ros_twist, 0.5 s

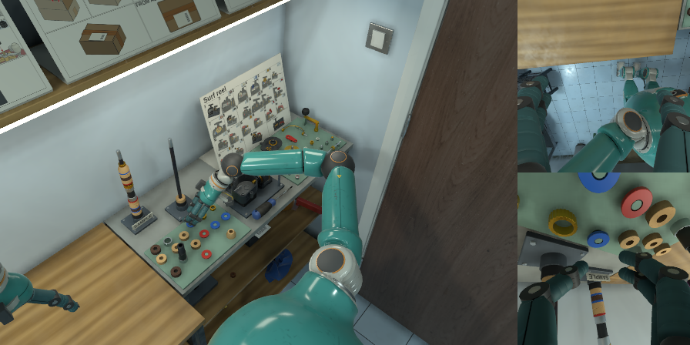R 593 -142 63, 27 56 -78, -78 61 17, 37, tips 0 -28 146, 12 26 147, -12 26 146. L 293 328 396, 0 0 -100, 0 -100 0, 126, tips 0 75 145, 12 -74 147, -12 -74 147. Base. Camera -176 228 1058, 55 -46 -70, -64 -77 1

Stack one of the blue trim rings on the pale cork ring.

right_twist: {linear: {x: 0.002, y: 0.001, z: -0.031}, angular: {x: 0.00, y: 0.00, z: 0.00}}
right_gripper: {position: 0.037}
right_thumb: {thumb_x: 0.000, thumb_y: 0.000, thumb_z: 0.000}
right_index: {index_x: 0.000, index_y: 0.000, index_z: 0.000}
right_middle: {middle_x: 0.000, middle_y: 0.000, middle_z: 0.000}
left_twist: {linear: {x: 0.000, y: 0.000, z: 0.000}, angular: {x: 0.00, y: 0.00, z: 0.00}}
left_gripper: {position: 0.126}
left_thumb: {thumb_x: 0.000, thumb_y: 0.000, thumb_z: 0.000}
left_index: {index_x: 0.000, index_y: 0.000, index_z: 0.000}
left_middle: {middle_x: 0.000, middle_y: 0.000, middle_z: 0.000}
cmd_vel: {linear: {x: 0.000, y: 0.000}, angular: {z: 0.000}}
